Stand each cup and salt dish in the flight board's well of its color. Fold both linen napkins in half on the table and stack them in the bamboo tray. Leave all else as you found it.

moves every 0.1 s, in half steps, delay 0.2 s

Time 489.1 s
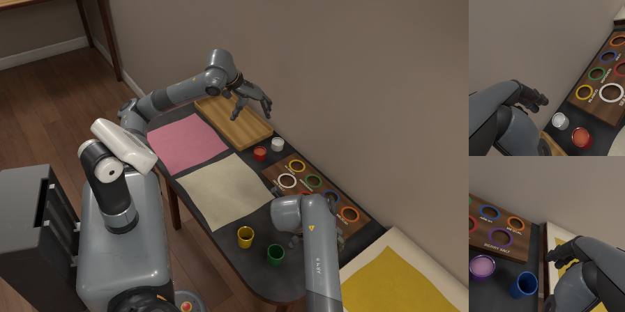C547 R565707364500600500597500523096t517487622i529606624m506607625r482607621e543671269 L524689469499600500403499476096t517513622i529394623m506393625r482393621e428694470

hold
R500494500 L500494500
R500480500e500482500 L500480500e500482500
R500464500e500464500 L500464500e500464500
R499454498e500454500 L499452498e500454500
R499452498e500454500 L497452499e501454502
R500456500e500460500 L500456500e501460502
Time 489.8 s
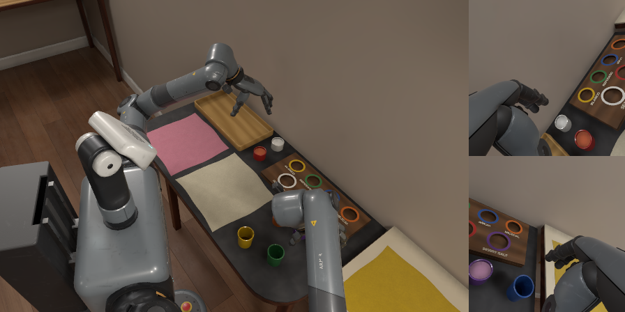C547 R565701364500600500597500523096t517487622i529606624m506607625r482607621e543667269 L524683469499600500403499476096t517513622i529394623m506393625r482393621e428689470

R500468500e500466500 L500468500e500466500
R500482500e500474500 L500482500e497476497
L500494500
hold
hold
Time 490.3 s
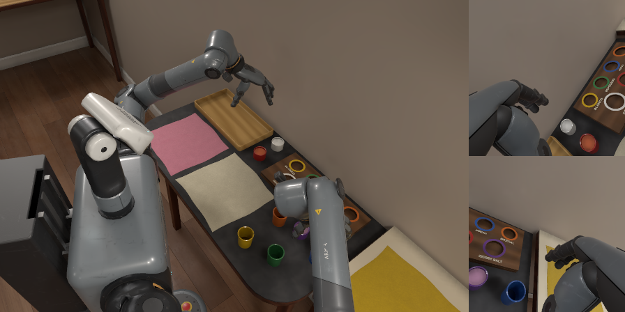C547 R565692364500600500597500523096t517487622i529606623m506607625r482607621e543656269 L524674469499600500403499476096t517513622i529394623m506393625r482393621e428679470

hold
hold
B500500497
B500500489
B500500477
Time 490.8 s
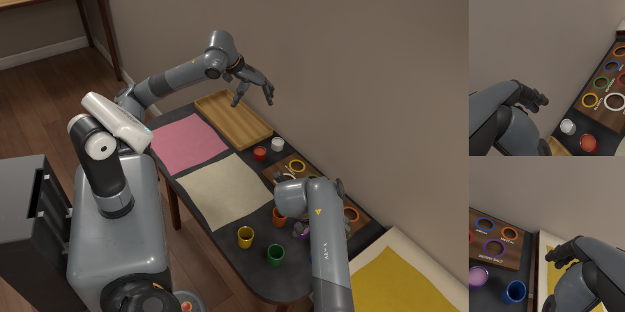C547 R565692364500600500597500523096t517487622i529606623m506607625r482607621e543656269 L524674469499600500403499476096t517513622i529394623m506393625r482393621e428679470

B500500465
L503500497 B500500456
R501500496 B500500448
L501498497 B500500441
B500500434
